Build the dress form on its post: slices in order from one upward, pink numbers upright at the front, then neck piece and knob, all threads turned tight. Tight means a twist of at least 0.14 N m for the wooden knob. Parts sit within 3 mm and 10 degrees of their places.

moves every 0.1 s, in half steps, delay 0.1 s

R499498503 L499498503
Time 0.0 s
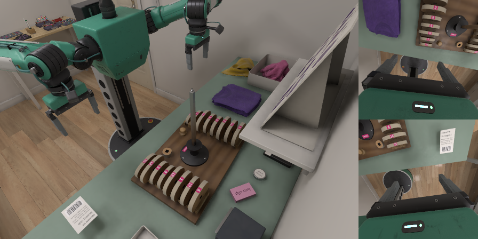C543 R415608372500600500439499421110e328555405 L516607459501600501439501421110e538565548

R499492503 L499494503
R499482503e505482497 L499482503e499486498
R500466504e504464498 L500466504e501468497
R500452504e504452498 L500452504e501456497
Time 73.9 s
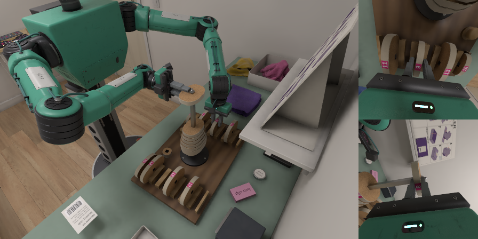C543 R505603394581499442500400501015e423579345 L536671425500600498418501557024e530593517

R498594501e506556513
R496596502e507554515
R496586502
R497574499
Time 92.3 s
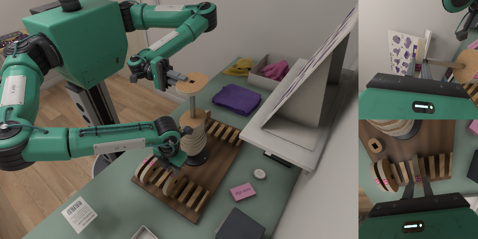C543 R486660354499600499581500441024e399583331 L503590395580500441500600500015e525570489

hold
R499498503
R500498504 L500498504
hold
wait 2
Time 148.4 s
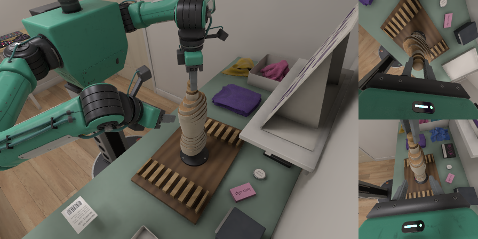C543 R485595361543567560581500442059e374587324 L508593393500600498496498400028e522555486

L497500512500614500500e500510496
L498500514500614500500e501510497
L498500514502616499500
L500500515502614499500
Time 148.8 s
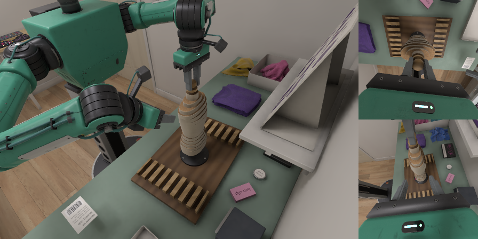C543 R485595361543567560581500442059e373587324 L508593392500600497417498444028e522557485

L501500517502614499500
L503500516501614497500e500510496
L504500518503616497500e498504496
L506500517503614497500e498506496
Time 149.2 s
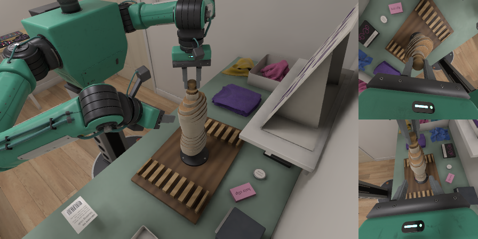C543 R485595361543567560581500442059e374587324 L507593392499600496401499513028e522560485

L508500516503614497500e498508496
L508500516500614496500e499508494
L509500516500614496500e499510494
L511500515500614496500e499508494
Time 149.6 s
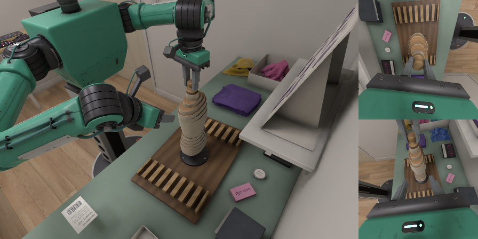C543 R485595361543567560581500442059e374587324 L506593393498600497442502582028e522561485

L510500513500614496500e497486499
L512500512500614496500e497478503
L511500510498612496500e499490503
L511500510498612496500e501504502
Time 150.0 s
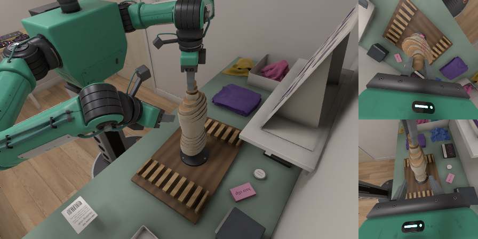C543 R485595362543567560581500442059e374587324 L506593393499600498522502597028e522559485

L510500508498612496500e500510496
L510500508499596498500e500510496
L510500507499574498500e500504500
L509500505499542498500
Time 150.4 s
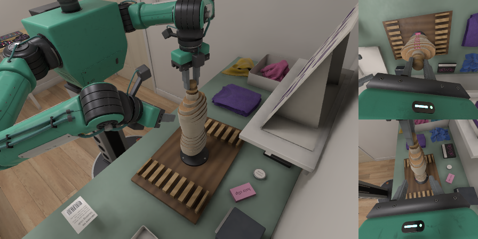C543 R485595362543567560581500442059e374587324 L507593394499600498584502555028e522560485

L507500506499516498500
hold
hold
L502498504500500500500
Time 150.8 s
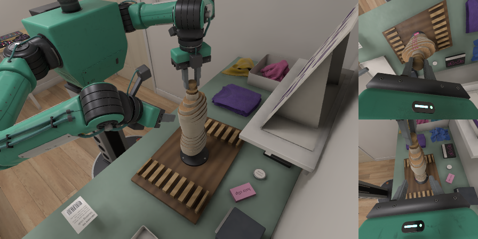C543 R485595362543567560581500442059e374587324 L507593394499600498593502537028e522560485

hold
hold
hold
L499498503
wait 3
L499498503500500500510
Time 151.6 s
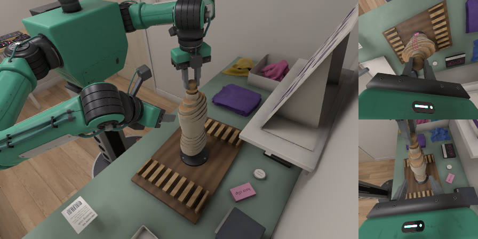C543 R486595362543568560581500442059e374587324 L507593394499600498593502537028e522560484

hold
hold
hold
L500498504499494498500
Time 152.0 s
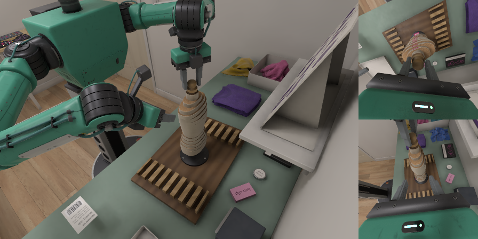C543 R485595362543567560581500442059e374587324 L507593394499600498593502537038e522560484

L503500505499468498500
L506500504500440500500
L504500505498414501500e500496500
L502498504500398500500
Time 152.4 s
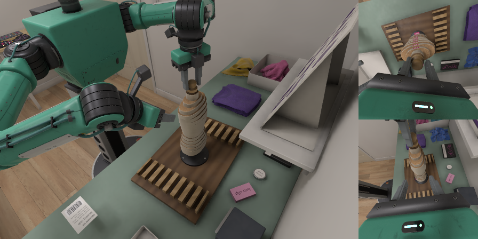C543 R485595362543568560581500442059e374587324 L507593394500600498582501557038e522560485

L500498504501388502500
L499498503501388502500e498494501
L500500504501386502500
L500498504500386500500
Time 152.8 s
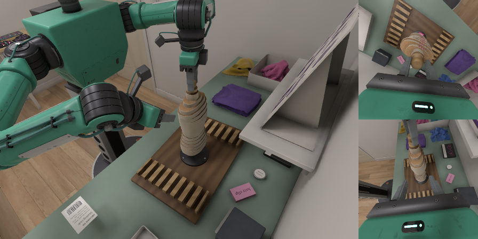C543 R485595362543568560581500442059e373587324 L508594394500600498518502598038e522559485

L499498503500388500500e497490499
L499498503501388502500
L500498504501386502500
L500498504501386502500e497490499
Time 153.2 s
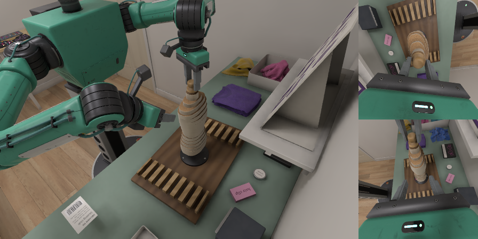C543 R485595362543567560581500442059e374587324 L508593394500600498440502580038e522556486

L500498504500388500500
L499498503500388500500
L497498503501386502500e497492497
L499498503499386503500
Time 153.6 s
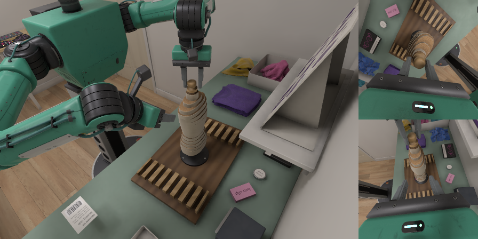C543 R485595362543568560581500442059e373587324 L508594394500600498400500509038e522555486

L500498504500386500500e496486502
L500498504500388500500
L499498503501386502500
L499500503501386502500e496486500
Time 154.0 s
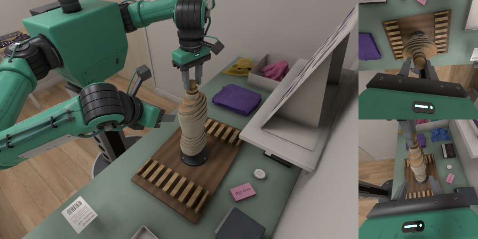C543 R485595362543568560581500442059e374587324 L508593394500600498426499433038e521551487

L500498504501388502500
L500498504500388500500
L500498504500388500500e496486500
L499498503500392500500
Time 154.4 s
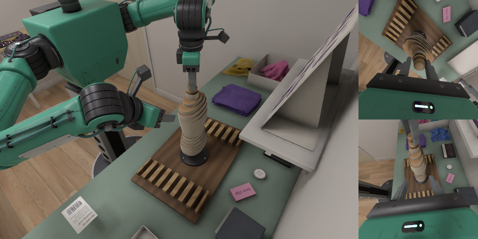C543 R485595362543567560581500442059e374587324 L508594394500600498500498400038e520548487

L499498503498406501500
L499498503498428501500e496488500
L500498504500460500500
hold
